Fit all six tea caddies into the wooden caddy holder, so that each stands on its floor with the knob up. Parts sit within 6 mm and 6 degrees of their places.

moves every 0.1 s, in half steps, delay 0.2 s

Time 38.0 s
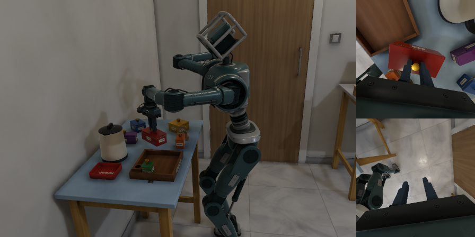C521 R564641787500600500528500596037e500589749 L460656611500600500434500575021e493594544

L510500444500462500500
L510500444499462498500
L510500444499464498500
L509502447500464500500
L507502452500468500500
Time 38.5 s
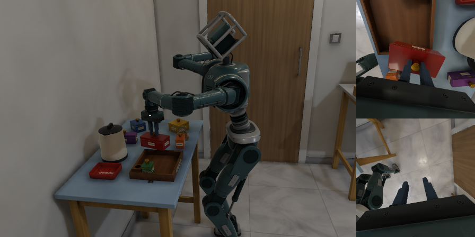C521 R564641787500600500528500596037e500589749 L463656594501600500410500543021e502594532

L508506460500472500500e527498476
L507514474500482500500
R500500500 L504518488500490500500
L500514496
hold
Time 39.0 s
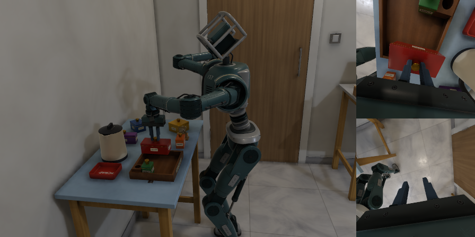C521 R565641787500600500528500596037e500589749 L465659584500600501402500520021e510595524

hold
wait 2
L501500497
L503504497
L502510499
L500516500
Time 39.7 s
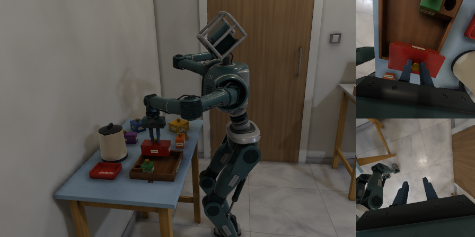C521 R564641787500600500528500596037e500589749 L465660583500600501402500519021e510596524

L500520500
L500520500
L497522503
L496522506
L498516505
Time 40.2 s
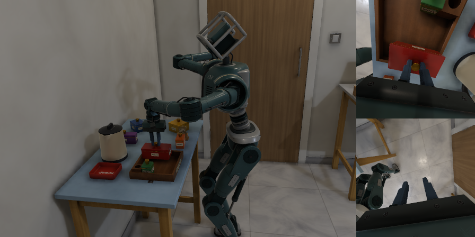C521 R564641787500600500528500596037e500589749 L465666583500600501402500519021e510598524

L499508503
L500502500
L500500500
hold
hold
L500500500500500500517
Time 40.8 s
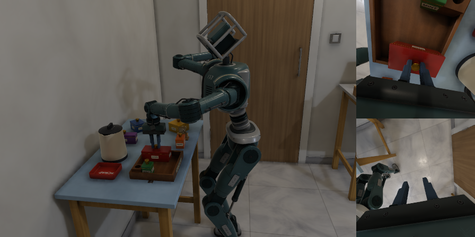C521 R564641787500600500528500596037e500589749 L465669584500600500402500519021e509599525

hold
hold
hold
hold
hold
L500496500
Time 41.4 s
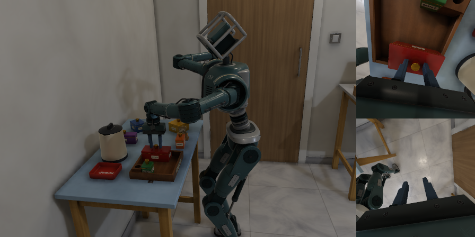C521 R564641787500600500528500596037e500589749 L465669584500600500402500519038e509599525

L500486500
L501470504
L505456513
L511456534500500500508
L520466561e471480529
L527478584e459478542
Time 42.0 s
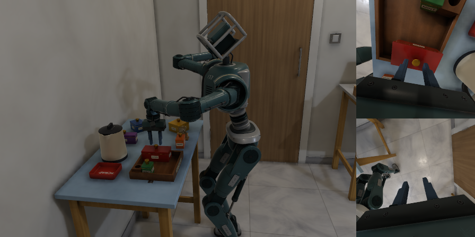C521 R564641787500600500528500596037e500589749 L465663585500600500402500519038e509597525

L529488596
L534496603
L534500603500502500500
L532500603
L532500603
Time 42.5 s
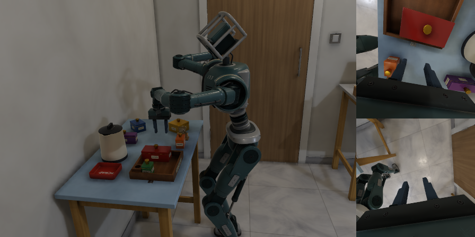C521 R565641787500600500528500596037e500589749 L471657605500600500402500519046e498593537

L532500603500500500500
L532500603
L534500603
L533500601e480492601
L532500603e487492602
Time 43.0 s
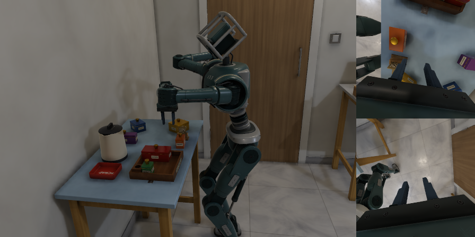C521 R564641787500600500528500596037e500589748 L481657636500600500402500520046e485593562

L532502603e494500604
L533504599500502500500e500508599
L530506591
L524510577
L518516555
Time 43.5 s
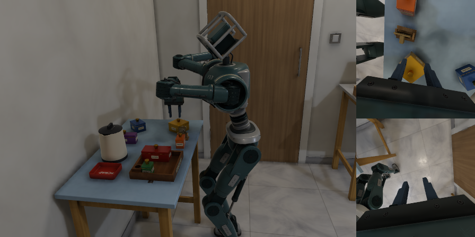C521 R564641787500600500528500596037e500589749 L490658664500600500402500520046e482593590

L508516531
L503508512
hold
L500500500
hold
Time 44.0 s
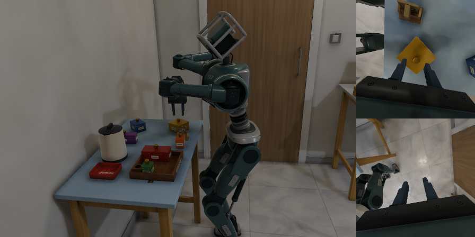C521 R564641787500600500528500596037e500589749 L494661677500600500402500521046e484595604

hold
L499512503
L495526504500500500494
L495536504
L497540503500500500490
L501534502
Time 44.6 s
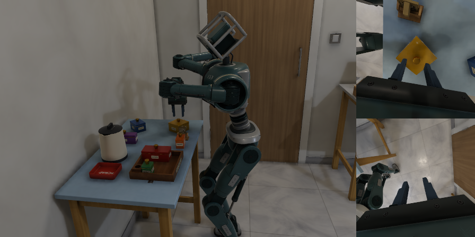C521 R565641787500600500528500596037e500589749 L494663678500600500402500521044e484597604

L500522500
L500510500
hold
hold
L500500500500500500467
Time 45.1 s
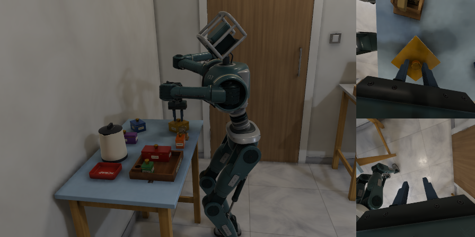C521 R564641787500600500528500596037e500589749 L493671678500600500402500521034e484600605

hold
hold
hold
hold
hold
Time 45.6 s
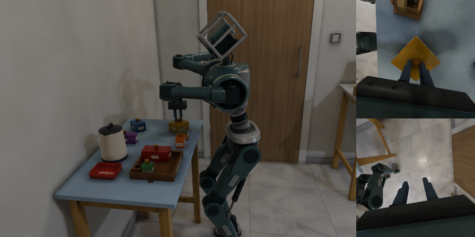C521 R564641787500600500528500596037e500589749 L493671678500600500402500521021e484600605

L500490500
L500478500
L500456500
L500436500
L499418496
L498412490500502500500
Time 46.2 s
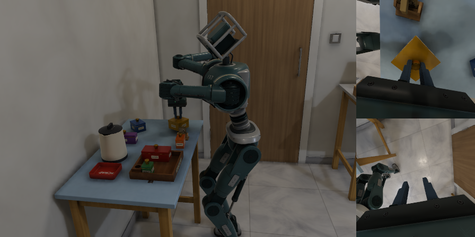C521 R564641787500600500528500596037e500589749 L493664678500600500402500521021e484598605

L491424471500508500500
L485444450500514500500
L474468424500520500500
L468486407500524500500
L465496400500524500500
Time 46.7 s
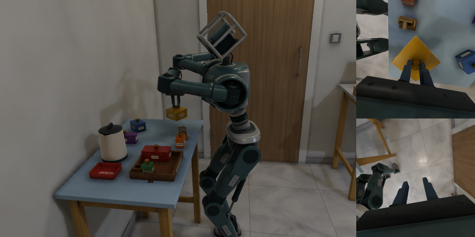C521 R564641788500600500528500596037e500589749 L491645670500600500404500528021e484588597

L465500400500526500500
L465500402498526501500
L467500399498526501500
L467498399499526498500
L465498402499526498500
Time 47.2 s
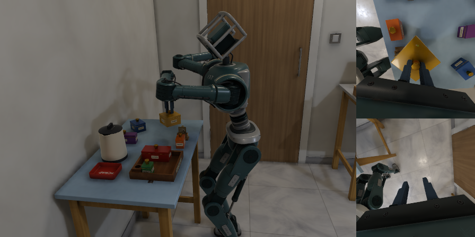C521 R564641787500600500528500596037e500589749 L482645646499600501412499548021e484589570

L465498402500526500500e536504412
L465498402500526500500e541500419
L465498402498526501500
L465500400498526501500
L465498400500526500500
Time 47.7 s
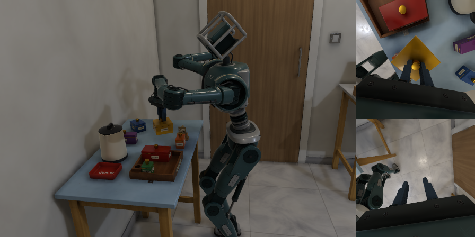C521 R565641787500600500528500596037e500589749 L472645615500600501428500570021e492591545

L465498402500526500500
L465498402500526500500
L465500402500526500500
L465500402498526501500
L467502406499524503500e536502471
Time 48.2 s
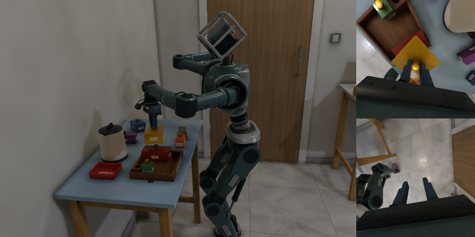C521 R564641787500600500528500596037e500589749 L462645588500600501447500585021e505595528

L473512420501522502500e528504478
L478524440500518500500e518506486
L486532465
L495530487
L499520498
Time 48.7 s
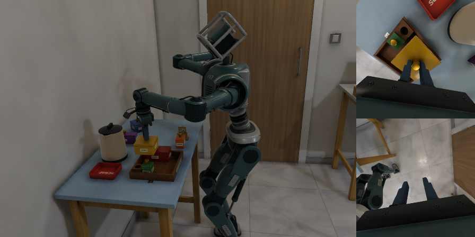C521 R565641787500600500528500596037e500589749 L455649566500600500465500594021e514597521

hold
hold
L500498500
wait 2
L504502499500502500500
L505506496
L505512496
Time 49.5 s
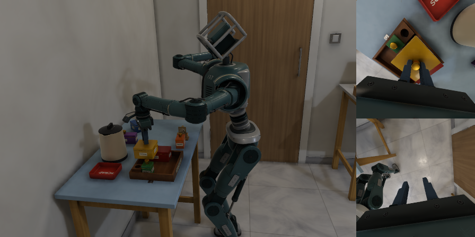C521 R564641787500600500528500596037e500589749 L455652565500600500465500594021e515598520

L502516499
L500518500
L499516498
L499522498
L500528500
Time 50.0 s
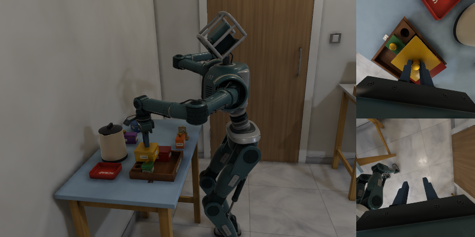C521 R564641787500600500528500596037e500589749 L456657565500600500466500594021e516599520

L500532500
L498532501
L498532501
L496530501
L496522501
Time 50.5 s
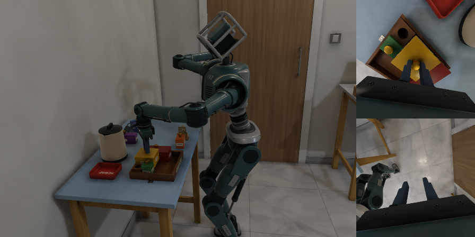C521 R564641787500600500528500596037e500589749 L455664564500600500466500594021e515602520

L498512501
hold
hold
L498502501501500502517
hold
hold
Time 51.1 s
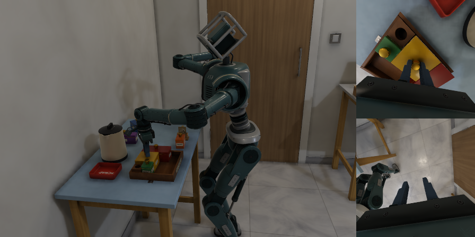C521 R565641787500600500528500596037e500589749 L455669565500600500466500594021e515604520

hold
L502498499
L502488499
L500476500
L495462509498502501500
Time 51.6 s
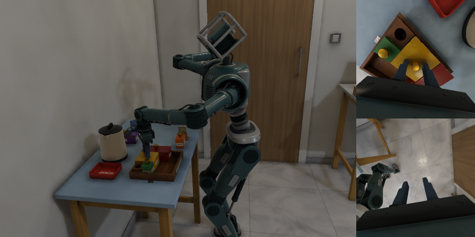C521 R564641787500600500528500596037e500589749 L455669565499600500466500594038e515604520

L489452522499502503508
L476458548498500505500
L462472571496500510500
L454484589494502513500e440484554
L450492595495502515500
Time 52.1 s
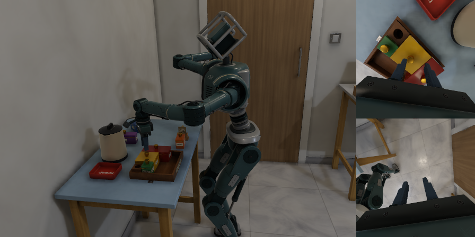C521 R564641787500600500528500596037e500589749 L453660568498600500466500594046e511601523

L448496596495500515500
L448500598495500515500
L448502598495502515500
L448502598497502514500
L448500596497502514500
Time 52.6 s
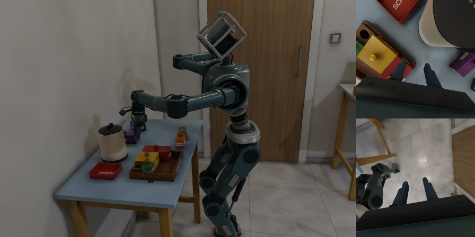C521 R564641787500600500528500596037e500589749 L440657593486599495467500594046e495599541

L448498596495502515500
L448500598496502517500
L448502598496502517500
L451504593497500514500
L455504582496500512500
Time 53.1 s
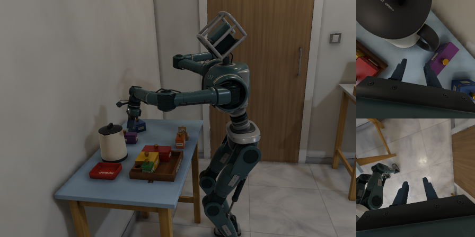C521 R564641787500600500528500596037e500589749 L424657622471595490469500595046e483599567

L465510563498502512500
L476512542499502509500
L487510520
hold
hold
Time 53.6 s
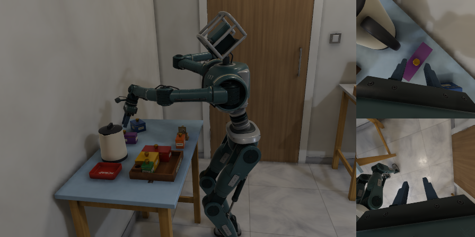C521 R564641788500600500528500596037e500589749 L414659642461591488470500595046e482602590

L499500498
hold
hold
hold
L497512497
L494526496500500500494
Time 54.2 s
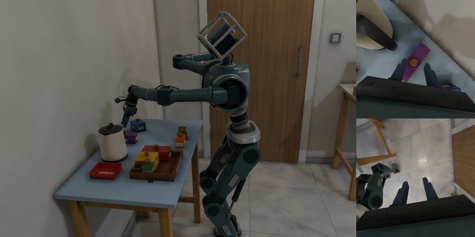C521 R564641787500600500528500596037e500589749 L413660643461591488470500595046e482602591

L494538496
L497540497500500500490
L499534498
L500522500
hold
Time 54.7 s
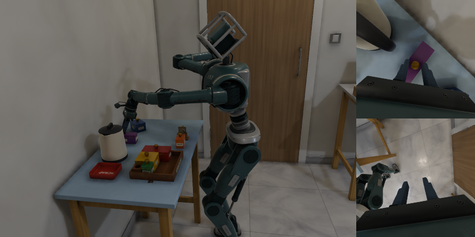C521 R564641787500600500528500596037e500589749 L412668642461591488470500595033e482606592

L500504500
L500500500500500500467
hold
hold
hold
